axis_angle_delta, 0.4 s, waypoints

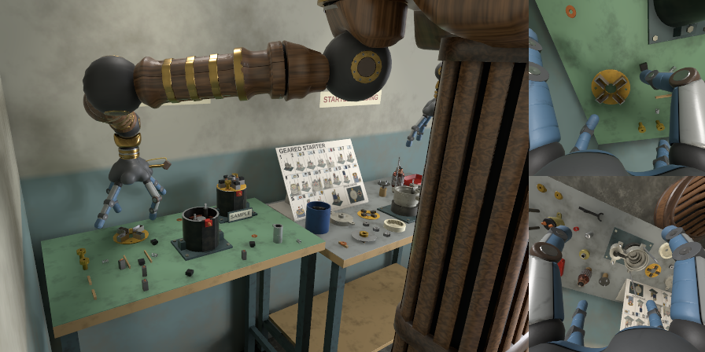R 390 -636 1061, 0 0 -100, 44 90 0, 195, tips 0 -110 179, 109 0 179, 0 109 179, -109 0 179. L 716 484 894, -1 -1 -100, -85 -53 1, 115, tips 0 67 179, 146 0 158, 0 -67 178, -146 0 158. Base. Camera -393 791 1373, 77 -56 -31, -58 -81 3

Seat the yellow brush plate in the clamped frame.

right position: 0.0 0.0 0.0; rotation: 1.00 0.02 -0.03 0.1; thumb: 0.0 0.0 0.0; index: 0.0 0.0 0.0; middle: 0.0 0.0 0.0; ring: 0.0 0.0 0.0
left position: 1.9 1.3 -3.8; rotation: 0.17 -0.14 -0.98 3.0; gripper: 11.5; thumb: 0.0 0.0 0.0; index: 0.0 0.0 0.0; middle: 0.0 0.0 0.0; ring: 0.0 0.0 0.0
base: 0.0 0.0 0.0
